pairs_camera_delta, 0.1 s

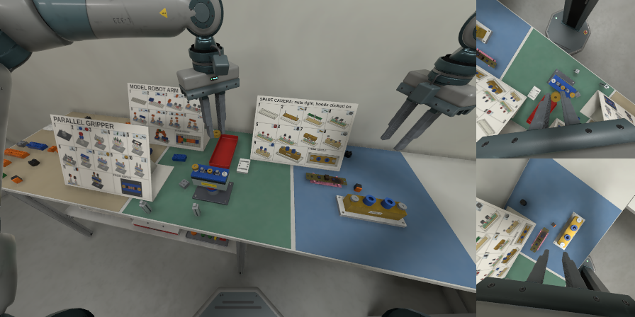R 437 -50 472, 0 69 72, 23 70 -68, 34. L -63 -79 478, 0 69 72, -84 39 -37, 24. Base. Head 0 46. Camera 613, 0 -69 -72

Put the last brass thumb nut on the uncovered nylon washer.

R: position x=-1 y=+0 z=+0 rotation rx=+0.0 ry=+0.1 rz=-0.1 | L: position x=-1 y=+0 z=+0 rotation rx=+0.0 ry=+0.1 rz=-0.1 grip=-6 | base forward=-4 left=-18 turn_left=+0.0
